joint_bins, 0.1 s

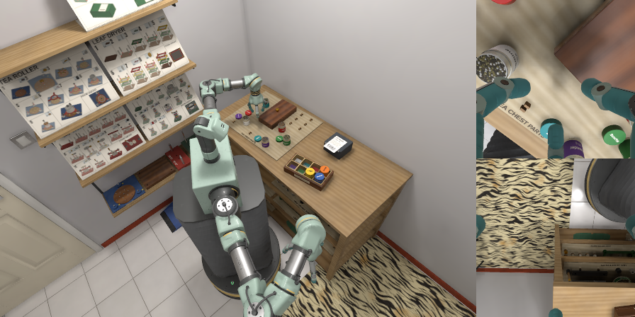R joints 90 85 -67 131 -126 136 87, 298 -398 260, 0 0 -100, 0 100 0, 142, tips 0 -82 147, 71 41 147, -71 41 147. L joints 86 96 -93 94 -121 100 -13, 311 620 122, 0 0 -100, 94 33 0, 58, tips 0 37 147, 32 -18 147, -32 -18 146. Torso joints 351. Base. Camera 134 -742 1306, -1 65 -76, 98 -16 -14

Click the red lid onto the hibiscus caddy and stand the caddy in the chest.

128 128 128 128 128 129 127 255 128 128 128 128 128 128 128 128 128 128 128 128 111 130 128 111 104 128 128 128 128 128 128 128 128 128 127 128 128 128
